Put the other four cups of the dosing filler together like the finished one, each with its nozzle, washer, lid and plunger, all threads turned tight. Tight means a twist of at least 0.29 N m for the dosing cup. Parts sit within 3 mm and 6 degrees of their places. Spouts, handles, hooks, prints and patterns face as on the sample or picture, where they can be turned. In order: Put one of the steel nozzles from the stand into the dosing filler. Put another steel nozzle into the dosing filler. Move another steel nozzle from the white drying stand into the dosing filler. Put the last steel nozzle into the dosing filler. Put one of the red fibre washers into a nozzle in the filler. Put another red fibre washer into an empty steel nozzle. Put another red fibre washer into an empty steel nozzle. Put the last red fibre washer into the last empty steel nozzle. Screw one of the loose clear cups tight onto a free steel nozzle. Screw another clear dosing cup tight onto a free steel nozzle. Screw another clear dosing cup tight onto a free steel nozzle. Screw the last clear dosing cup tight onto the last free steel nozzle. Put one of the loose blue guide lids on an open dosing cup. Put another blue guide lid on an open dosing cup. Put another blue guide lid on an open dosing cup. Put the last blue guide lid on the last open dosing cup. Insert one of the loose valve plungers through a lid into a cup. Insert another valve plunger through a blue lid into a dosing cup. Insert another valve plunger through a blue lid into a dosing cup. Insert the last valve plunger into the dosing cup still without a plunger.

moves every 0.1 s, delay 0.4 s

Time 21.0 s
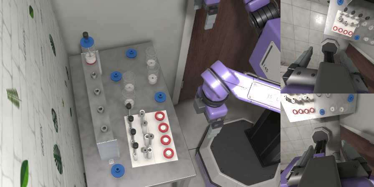C558 R557703455500600500473500596094e588683525 L548712355500600500474500596094e627666327

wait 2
R500501500e499499501 L500501500e500497498
Re498497503 Le500493497
Re497495504 Le499489495
Re496493505 Le499486494
Re496492506 Le499484493
Re495490506 Le499482493
Re496489507 Le498481493
Re496489506 Le498480493
Re496489506 Le498481494
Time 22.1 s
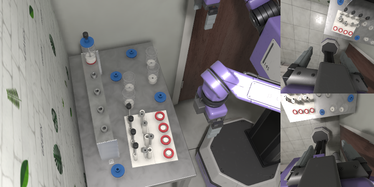C558 R557704455500600500473500596094e588681527 L548712355500600500473500596094e627663326

Re497490505 Le498483495
Re498490504 Le498485496
R501499500e498492503 L500499500e498488496
Re499494502 Le498491497
hold
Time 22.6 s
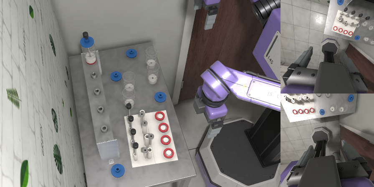C558 R557704455500600500473500596094e586677529 L548712355500600500473500596094e626655323

hold
hold
hold
R499500499
R498506497500498499500
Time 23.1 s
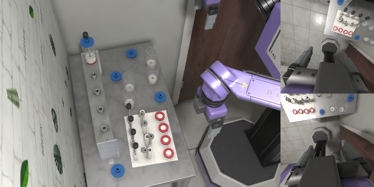C558 R557704455500600500473500596094e585674531 L548712355500600500474500596094e625650322

R496515494501495498500e496498496
R494527489501490497500e493497494
R491540485501485497500e491496491
R489552482501481497500e488497488
R487562482500477497500e487497486
R487570483499472498500e485498484
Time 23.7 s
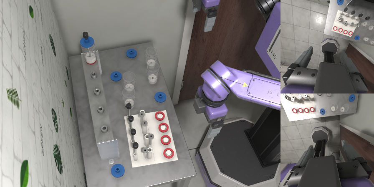C558 R556707454501600500470500595094e584674530 L548712355500600500474500596094e625650322

R488576486499468500500e484499483
R490578490498465501500e484500483
R493577495498463502500e485501483
R496572498497463502500e487501485
R499564501497464503500e488502486
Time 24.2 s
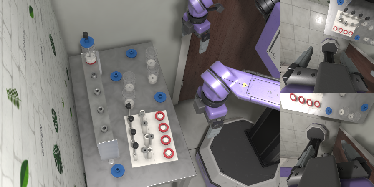C558 R551731447506600503441501581094e579672525 L548712355500600500474500596094e625650322

R501554503497468503500e490502488
R503542503497473502500e492502491
R504529503498480502500e495501494
R502516502499488501500e498500498
R501507501e499500499
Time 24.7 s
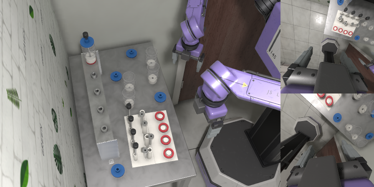C558 R549760445503600502410501544094e572672517 L548712355500600500474500596094e625650322

hold
hold
hold
B500500502
B500500509
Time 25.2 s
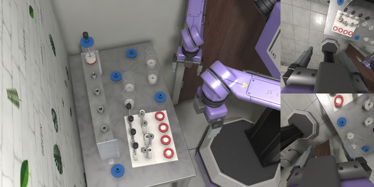C558 R550773446500600500401500517094e570673514 L548712355500600500474500596094e625650321

B500500522
L501500499 B500500537
R501500498 B500500549
R501500497500499500500 L502500497 B500500559
B500500568
B500500575
B500500579
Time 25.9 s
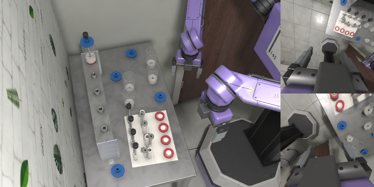C558 R548773441500600500401500512094e565673509 L552712350500600500468500595094e630649320

B500500580
B500500580
L501500500 B500500577
B500500571
B500500563
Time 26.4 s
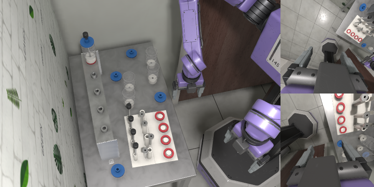C558 R548773413500600500401500486094e546673483 L573712326500600500446500584094e657649316

B500500554
L499499501 B500500543
R499500501 B500500530
L498500501 B500500516
R499500502 B502500501
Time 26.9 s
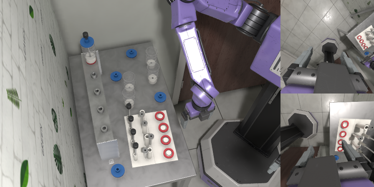C558 R554773384500600500408500461094e534673452 L602712307500600500426500567094e685650319

L498500501 B508500485
R499500501500501500500 B518500469
L496501499 B528499454
R496502499 B535498441
L495502498 B541497432
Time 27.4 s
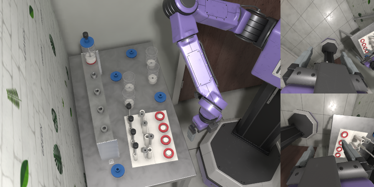C558 R558773374500600500412500452094e532673440 L613712302500600500420500560094e694649322

L497500501 B544497428
B545497427
B544497428
B541497432
B536498441
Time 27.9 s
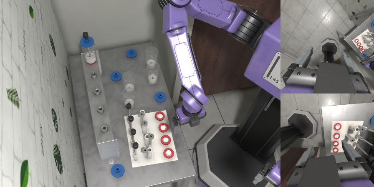C558 R542773381500600500405500469094e527673451 L583712300500600500431500573094e667649307

B528498454
B520499469
R503498500 L504498500 B510499484
R503498499 L505498499
R503498498
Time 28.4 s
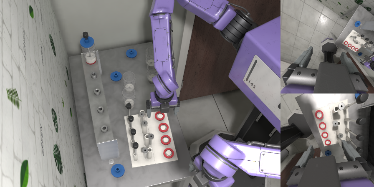C558 R520773396500600500400500493094e523673467 L540712307500600500451500587094e622649293

hold
hold
hold
R494507498500500500460 B500500500
R489514496500500500460
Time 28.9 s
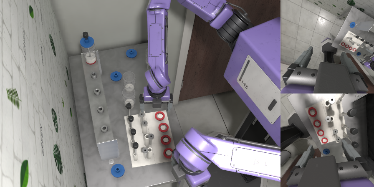C558 R515773400500600500400500499094e523673470 L531712310500600500456500590094e612649291

R480527492500500500461
R472536489
R472536490
R478528492e489519485
R488515496
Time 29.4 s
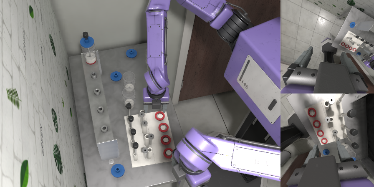C558 R514775399500600500400500499054e522673469 L531712310500600500456500590094e612649291

R496506498
hold
hold
R500500500500501500500
hold
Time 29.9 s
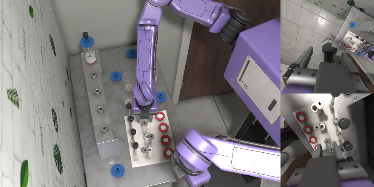C558 R504788396501600501400501499037e516681461 L530712310500600500456500590094e612649291

hold
R500507500
R501514500
R501521500
R500522500
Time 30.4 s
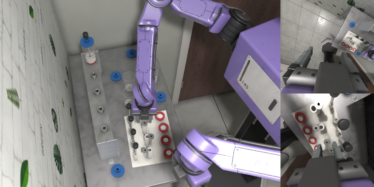C558 R504788395500600500400500500037e516681461 L531712310500600500456500590094e612649291

R500517500
R500511501
hold
hold
hold
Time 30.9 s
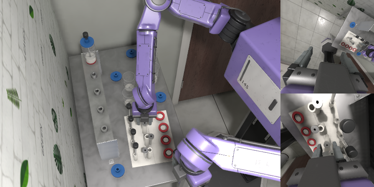C558 R504794395500600500400500500037e515684458 L531712310500600500456500590094e612649291

R500500500499500500481
hold
hold
hold
hold
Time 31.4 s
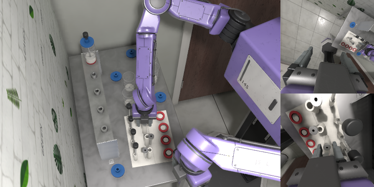C558 R504797396500600500400500500037e514685457 L531712310500600500456500590094e612649291

hold
R500493500
R500483500e503494506
R500465500e508483514
R500450500e512476518
